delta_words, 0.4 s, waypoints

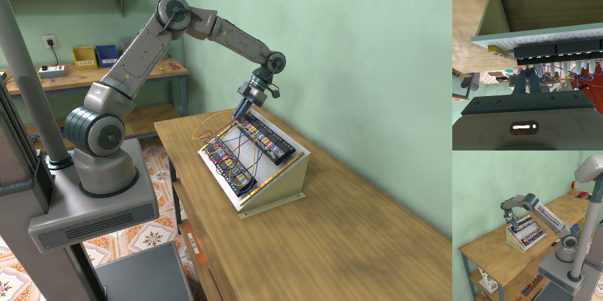R 44 407 843, -53 81 -25, 42 -1 -91, 8. Base. Camera 564, 1 55 84, 100 -1 0

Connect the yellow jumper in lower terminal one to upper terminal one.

R right 9 down 14 away 4 tipaway 0 close 7 B500500500
